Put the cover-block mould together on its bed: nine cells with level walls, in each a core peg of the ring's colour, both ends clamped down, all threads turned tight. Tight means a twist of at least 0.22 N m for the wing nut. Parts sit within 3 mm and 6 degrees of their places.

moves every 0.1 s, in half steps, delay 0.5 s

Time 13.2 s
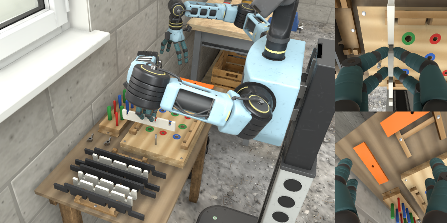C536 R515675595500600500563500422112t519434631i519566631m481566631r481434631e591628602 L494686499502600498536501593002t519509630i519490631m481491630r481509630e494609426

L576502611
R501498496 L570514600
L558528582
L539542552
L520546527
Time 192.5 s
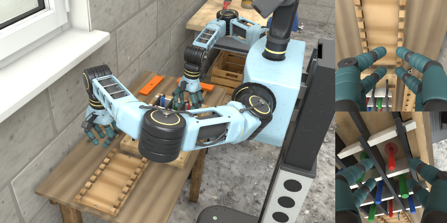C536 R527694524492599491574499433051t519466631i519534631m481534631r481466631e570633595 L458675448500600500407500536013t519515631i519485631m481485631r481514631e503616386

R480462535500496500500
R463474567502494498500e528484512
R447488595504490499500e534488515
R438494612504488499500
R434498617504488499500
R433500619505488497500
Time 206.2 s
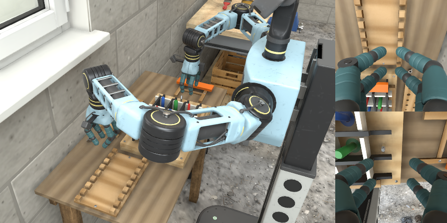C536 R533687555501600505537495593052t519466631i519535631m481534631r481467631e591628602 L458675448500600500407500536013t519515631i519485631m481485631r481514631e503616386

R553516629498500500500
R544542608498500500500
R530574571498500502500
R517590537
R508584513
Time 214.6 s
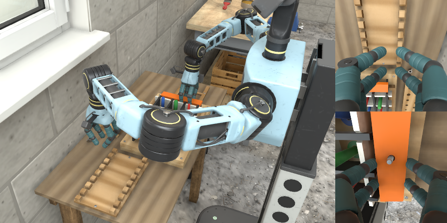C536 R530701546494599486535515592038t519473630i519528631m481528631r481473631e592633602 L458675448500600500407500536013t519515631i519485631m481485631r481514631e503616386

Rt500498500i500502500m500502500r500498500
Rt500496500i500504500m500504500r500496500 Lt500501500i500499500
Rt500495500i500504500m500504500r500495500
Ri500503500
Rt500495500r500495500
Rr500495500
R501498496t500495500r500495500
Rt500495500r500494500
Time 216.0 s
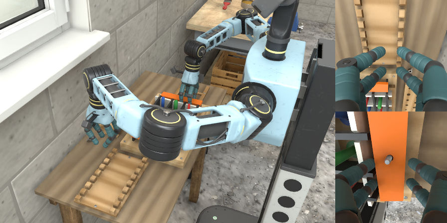C536 R530701547494599486535516592047t519470630i519533631m481533631r481470630e592633602 L458675448500600500407500536016t519516631i519484631m481484631r481516631e503616386

R498442500502500500500 L501504508500502500500
R497418510506500499500 L497508530
R488416539509500497500t500501500r500499500 L495516560500506500500
R478432576509500495500t500503501r500502500 L492522592500508500500
R468452604509500495500r500503500 L491528614500510500500
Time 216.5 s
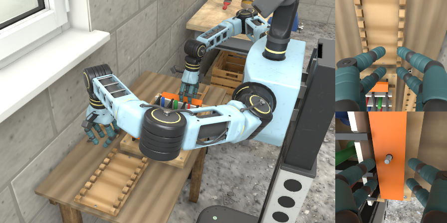C536 R530699547494599485535516592049t519468630i519533631m481533631r481469631e593633602 L458675448500600500407500536016t519516631i519484631m481484631r481516631e503616386

R464464618509500495500 L489532624500510500500
R463466622509500495500t500501500e504488501 L491534628502510502500
R463468622509500495500e496486499 L491534628502510502500
R463468620510500498500e488488498 L490546618502510502500
R464470618510500498500e480488497 L491566600502510502500
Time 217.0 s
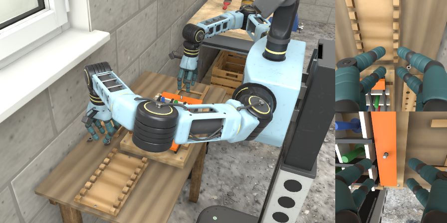C536 R527685557496599490535510593051t519465631i519533631m481533631r481465631e594629602 L457679461501600500408501540016t519516631i519484631m481484631r481516631e497616397

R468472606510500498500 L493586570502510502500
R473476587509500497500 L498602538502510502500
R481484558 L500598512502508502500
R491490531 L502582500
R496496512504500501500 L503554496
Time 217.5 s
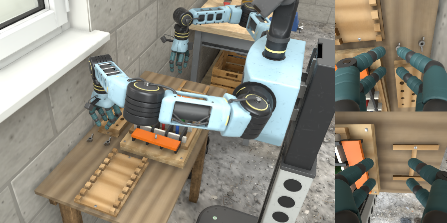C536 R519678583499600496536504593050t519466631i519533631m481533631r481466631e594626602 L454688487501600499412501547016t519516631i519484631m481484631r481516631e491620421

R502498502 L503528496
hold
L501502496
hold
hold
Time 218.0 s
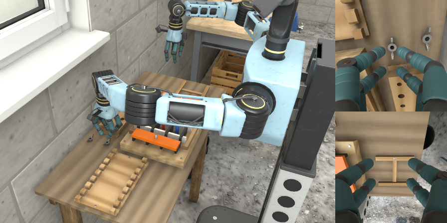C536 R515675595500600499536501593050t519466631i519533631m481533631r481466631e591625601 L454706492500600500414501551016t519516631i519484631m481484631r481516631e491629428

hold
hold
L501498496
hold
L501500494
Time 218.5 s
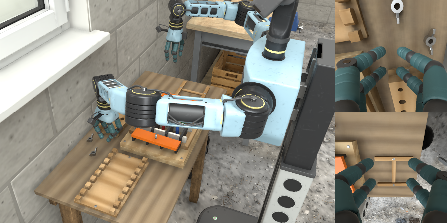C536 R515675595500600500536500593050t519466631i519533631m481533631r481466631e591625602 L454708492500600500414500551016t519516631i519484631m481484631r481516631e491629428

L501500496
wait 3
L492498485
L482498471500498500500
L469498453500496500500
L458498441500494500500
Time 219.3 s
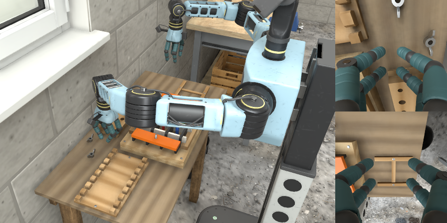C536 R515675595500600500536500593050t519466631i519533631m481533631r481466631e591625601 L453708491500600500414500551016t519516631i519484631m481484631r481516631e491629428

L452498432500492500500
L452500432500492500500
R500498498 L460500441
L470500455500496500500
L482498471
hold
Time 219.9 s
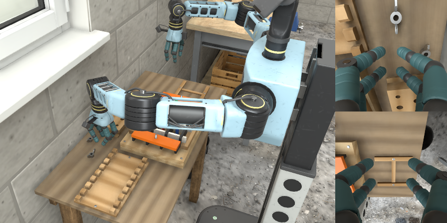C536 R515675595500600500536500593050t519466631i519533631m481533631r481466631e591625601 L448707484500600500413500549016t519516631i519484631m481484631r481516631e491630423

hold
hold
hold
L502512500502498502500
L504526501502496502500
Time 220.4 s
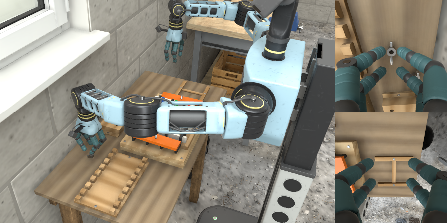C536 R514675595500600500536500593050t519466631i519533631m481533631r481466631e591625601 L440708474501600500411501546016t519516631i519484631m481484631r481516631e491631420

L504534501
L502534498
L502524498
hold
hold
L502500498
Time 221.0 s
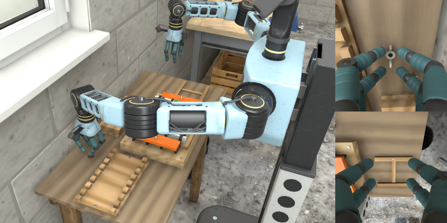C536 R514675595500600500536500593050t519466631i519533631m481533631r481466631e591625601 L440710474500600500411500545016t519516631i519484631m481484631r481516631e491632420

hold
hold
Lt500495500i500505500m500506500r500494500
hold
Li500505500
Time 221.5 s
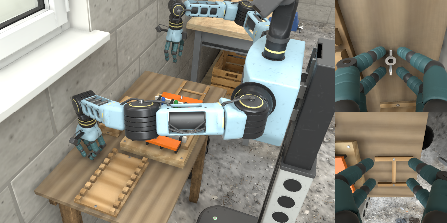C536 R514675595500600500536500593050t519466631i519533631m481533631r481466631e591625601 L440714474500600500410499544016t519516631i519484631m481484631r481516631e491634421

Lt500495500i500505500m500506500r500494500
Lt500495500i500505500m500506500r500494500
Li500505500m500506500r500494500
Lt500499500i500503500m500501499r500499499
Lt500495497i500508496m500510495r500490495
Lt500490494i500516491m500518490r500482490
Lt500486492i500522487m500524486r500476486
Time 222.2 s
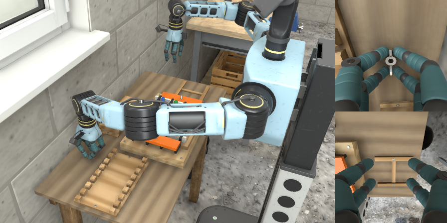C536 R514675595500600500536500593050t519466631i519533631m481533631r481466631e591625601 L440714474500600500410499544003t519509631i519490631m481491632r481509632e491634421

L502488498i500521488m500523487r500477487
L502468498t500487494i500520489
L502440498501500504500
L502410498503500509500
L506388499504500511500e505438466
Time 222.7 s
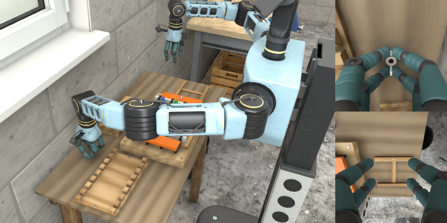C536 R514675595500600500536500593050t519466631i519533631m481533631r481466631e591625601 L440714474500600500410499544000t519507630i519493630m481493631r481508631e491634421

L511376506
L531392523500500500500
L556424547497500491500
L578458571496500489500
L593482583495500491500
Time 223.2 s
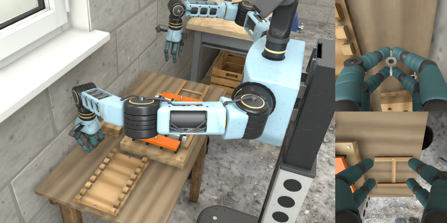C536 R514675595500600500536500593050t519466631i519533631m481533631r481466631e591625601 L440701474496600502411495544000t519507630i519493630m481493631r481507631e491627416

L600492586
L604498587
L604498587
L602500586
L602500586e508490566
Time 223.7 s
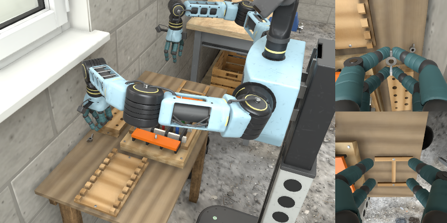C536 R514675595500600500536500593050t519466631i519533631m481533631r481466631e591625601 L452686485498600500410498544000t519507630i519493630m481493631r481507631e492619419

L602500586
L600500586
L600498586502502498500
L602500586
L602498586
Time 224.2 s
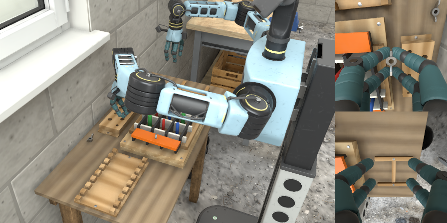C536 R514675595500600500536500593050t519466631i519533631m481533631r481466631e591625601 L473686503499600499410499544000t519507630i519493630m481493631r481507631e492617430

L602500586
L602500586
L600500586
L600498584
L599502582
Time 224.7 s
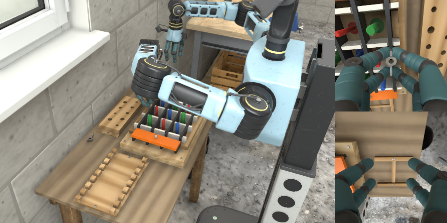C536 R514675595500600500536500593050t519466631i519533631m481533631r481466631e591625601 L494686522499600500411500545000t519507630i519493630m481493631r481507631e496616447

L593508577
L574518560
L545530535
L518532513
hold
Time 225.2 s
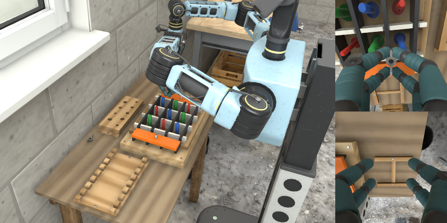C536 R514675595500600500536500593050t519466631i519533631m481533631r481466631e591625601 L515686541500600500411500545000t519507630i519493630m481493631r481507631e506618466

hold
L501502496
hold
hold
L500500498500502500500
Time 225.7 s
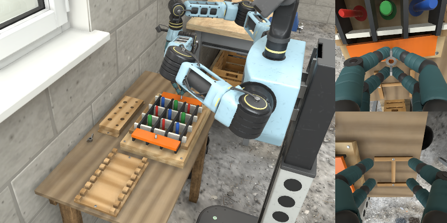C536 R514675595500600500536500593050t519466631i519533631m481533631r481466631e591625601 L524691549500600500411500545000t519507630i519493630m481493631r481507631e514622474

L501502496500514500500
L501504494500526500500
L501506494500536500500
L501506496500540500500
L501506496500540500500
L501504496500540500500
